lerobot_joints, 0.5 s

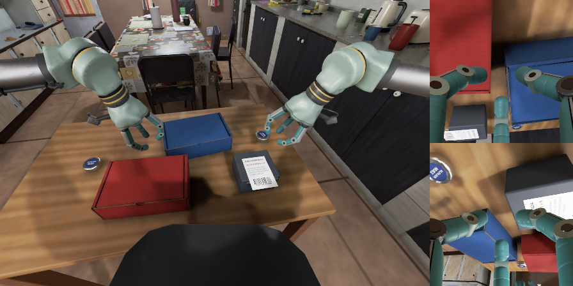R joints 107 51 -102 104 -94 79 66, 511 -193 152, 13 37 -92, -79 59 13, 37, tips 0 -26 146, 23 13 147, -23 13 147. L joints 111 48 -105 110 -102 87 75, 488 199 151, 13 -20 -97, 76 64 -3, 37, tips 0 27 147, 23 -13 147, -23 -13 147. Torso joints 260. Base. Head 0 45. Camera 105 0 518, 71 0 -71, 0 -100 0
{"right_j1.pos": 107.2, "right_j2.pos": 51.0, "right_j3.pos": -102.4, "right_j4.pos": 104.4, "right_j5.pos": -93.5, "right_j6.pos": 78.6, "right_j7.pos": 66.1, "right_grip.pos": 26, "right_thumb_x.pos": 0.0, "right_thumb_y.pos": -26.1, "right_thumb_z.pos": 146.4, "right_index_x.pos": 22.8, "right_index_y.pos": 13.4, "right_index_z.pos": 146.7, "right_middle_x.pos": -22.9, "right_middle_y.pos": 13.4, "right_middle_z.pos": 146.6, "left_j1.pos": 111.1, "left_j2.pos": 48.4, "left_j3.pos": -104.8, "left_j4.pos": 110.3, "left_j5.pos": -102.4, "left_j6.pos": 86.5, "left_j7.pos": 74.9, "left_grip.pos": 26, "left_thumb_x.pos": 0.0, "left_thumb_y.pos": 26.7, "left_thumb_z.pos": 146.8, "left_index_x.pos": 22.6, "left_index_y.pos": -13.4, "left_index_z.pos": 146.6, "left_middle_x.pos": -22.8, "left_middle_y.pos": -13.0, "left_middle_z.pos": 146.6, "t1.pos": 259.7, "forward.pos": 0.0, "left.pos": 0.0, "turn_left.pos": 0.0, "pan.pos": 0.0, "tilt.pos": 45.0}

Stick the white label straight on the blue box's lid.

{"right_j1.pos": 107.0, "right_j2.pos": 51.0, "right_j3.pos": -102.5, "right_j4.pos": 103.9, "right_j5.pos": -93.4, "right_j6.pos": 78.6, "right_j7.pos": 65.7, "right_grip.pos": 26, "right_thumb_x.pos": 0.0, "right_thumb_y.pos": -26.3, "right_thumb_z.pos": 146.5, "right_index_x.pos": 23.0, "right_index_y.pos": 13.6, "right_index_z.pos": 146.4, "right_middle_x.pos": -22.9, "right_middle_y.pos": 13.6, "right_middle_z.pos": 146.2, "left_j1.pos": 111.0, "left_j2.pos": 48.0, "left_j3.pos": -104.8, "left_j4.pos": 110.0, "left_j5.pos": -102.4, "left_j6.pos": 86.5, "left_j7.pos": 75.0, "left_grip.pos": 26, "left_thumb_x.pos": 0.0, "left_thumb_y.pos": 26.0, "left_thumb_z.pos": 146.8, "left_index_x.pos": 22.8, "left_index_y.pos": -13.7, "left_index_z.pos": 146.7, "left_middle_x.pos": -23.2, "left_middle_y.pos": -13.1, "left_middle_z.pos": 146.7, "t1.pos": 259.7, "forward.pos": -13.7, "left.pos": 61.6, "turn_left.pos": -10.5, "pan.pos": 0.0, "tilt.pos": 45.0}
